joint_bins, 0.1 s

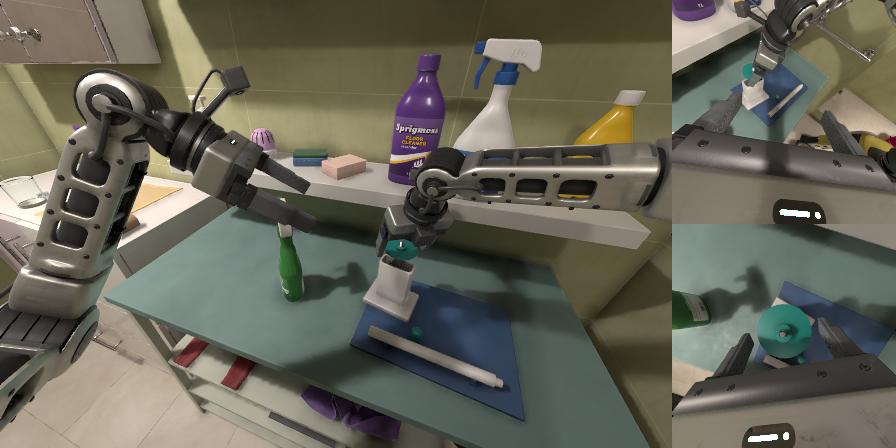R joints 105 31 -110 93 -93 64 -130, 545 -118 184, 34 8 -94, 23 -97 0, 91. L joints 57 30 -21 112 -87 92 -11, 423 66 358, 13 -81 -57, -98 -20 6, 110. Torso joints 421. Base. Camera 129 4 513, 84 4 -55, 5 -100 0

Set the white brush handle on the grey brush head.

138 130 126 132 138 132 127 211 130 128 127 128 128 129 129 162 127 128 128 128
